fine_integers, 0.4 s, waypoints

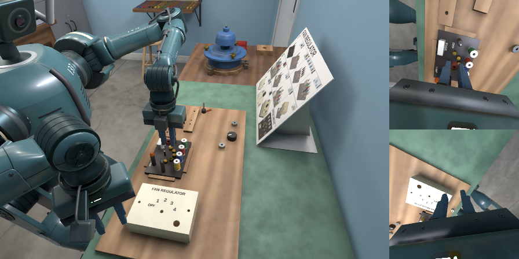R 353 -248 142, 0 0 -100, -77 -64 0, 30. L 370 51 76, 0 -1 -100, 100 -1 0, 17. Base. Camera 560 -424 548, -17 74 -65, 98 20 -3
35325,-24777,14221,-28416,13344,81,3016,37007,5062,7615,22250,22077,-140,1727,0,0,0

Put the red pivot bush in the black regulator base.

35361,-24750,14224,-28413,13345,82,3016,35671,4168,6458,22244,22094,-333,1419,-17,-2,0
